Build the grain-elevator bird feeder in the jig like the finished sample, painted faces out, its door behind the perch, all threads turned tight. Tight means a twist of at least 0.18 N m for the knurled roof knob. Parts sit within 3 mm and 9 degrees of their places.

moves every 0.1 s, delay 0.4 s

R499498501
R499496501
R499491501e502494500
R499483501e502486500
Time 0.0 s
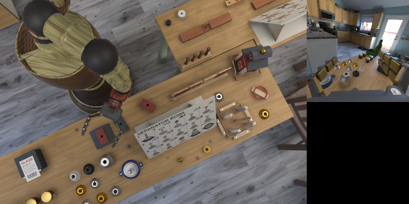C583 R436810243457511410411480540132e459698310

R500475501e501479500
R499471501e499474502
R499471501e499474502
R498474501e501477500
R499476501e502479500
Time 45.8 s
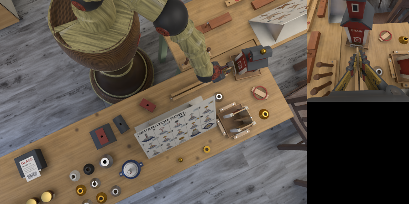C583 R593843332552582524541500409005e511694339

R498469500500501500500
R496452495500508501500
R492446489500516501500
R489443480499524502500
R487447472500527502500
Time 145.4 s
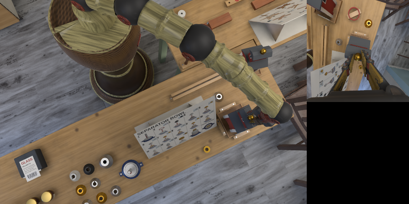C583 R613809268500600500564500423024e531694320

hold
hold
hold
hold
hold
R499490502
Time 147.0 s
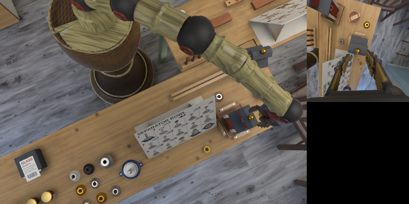C583 R613791268500600500563500423055e528683321

hold
hold
R498498502
hold
hold
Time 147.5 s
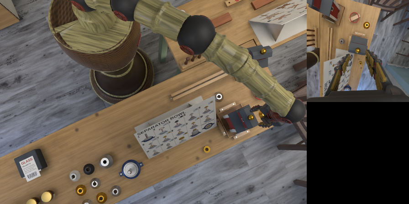C583 R613789268500600500563500423055e528683321

hold
hold
R498497502
hold
hold
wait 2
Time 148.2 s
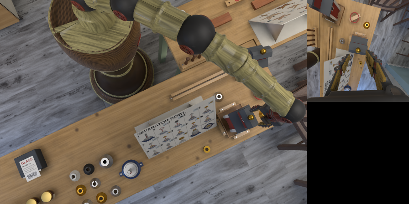C583 R613789268500600500563500423055e528683321

hold
hold
hold
hold
hold
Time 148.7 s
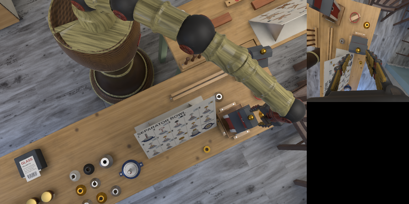C583 R613789268500600500563500423055e528682321

hold
hold
hold
hold
hold
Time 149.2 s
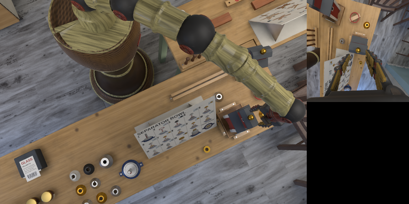C583 R613789268500600500563500423055e528682321

done
